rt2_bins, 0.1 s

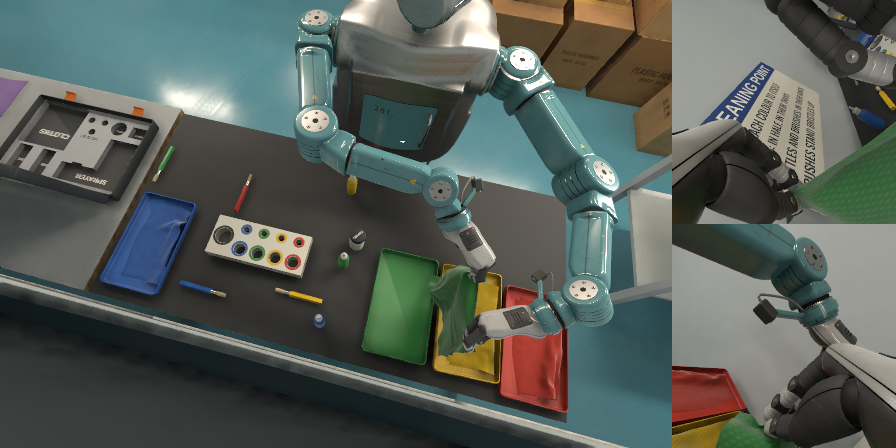R 536 245 262, 18 34 -93, 76 55 35, 0, tips 15 40 125, 22 49 125, 3 47 126. L 687 244 262, 42 -24 -88, -28 89 -37, 0, tips 13 -40 125, 24 -48 125, 4 -48 125. Base. Camera 805 -18 1003, -38 -8 -92, -24 97 2

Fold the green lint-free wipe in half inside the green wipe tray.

0 128 124 124 128 128 128 255 128 128 128 128 128 128 128 128 128 128 125 124 128 128 128 255 128 128 128 128 128 128 128 128 128 128 128 128
